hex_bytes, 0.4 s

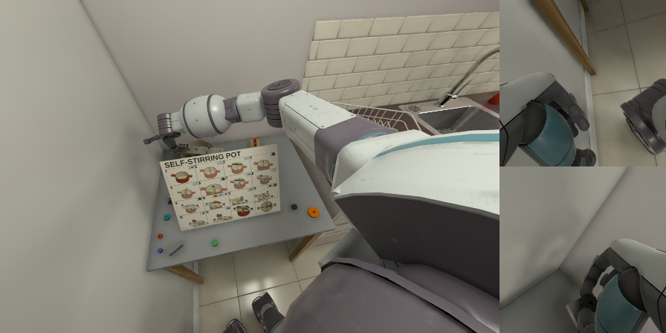R -401 644 643, -3 100 3, -52 -4 85, 7, tips 20 38 133, 29 76 136, 9 55 87. L -200 971 -177, 27 89 -36, 53 -45 -72, 30, tips 21 -33 153, 30 -83 154, 6 -83 155. Base. Head -36 51. Camera 1532, 0 78 63, 100 0 0

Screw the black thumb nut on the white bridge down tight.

800800800800800800F0580C7C18097E285680D800800800800800800800800800BFE800800800800800800800800800800800800800800
